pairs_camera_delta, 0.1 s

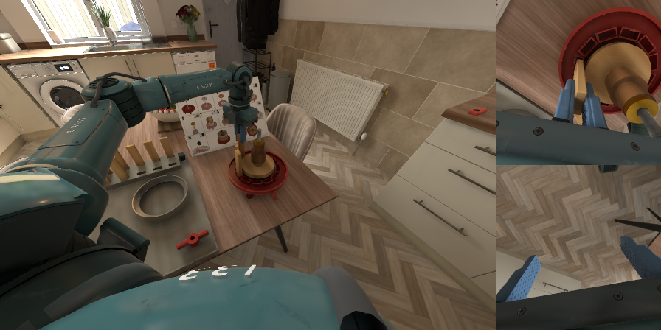R 447 98 136, 0 73 68, -90 -30 32, 110. L -26 -97 604, 0 73 68, 82 39 -41, 11. Base. Head 26 43. Camera 506, 0 -73 -68

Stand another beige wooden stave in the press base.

R: position x=+0 y=+0 z=+0 | L: position x=-1 y=+1 z=+1 rotation rx=+0.0 ry=-0.2 rz=-0.2 grip=-11 | base forward=+0 left=+0 turn_left=+0.0 | head pan=-0.1 tilt=-0.1
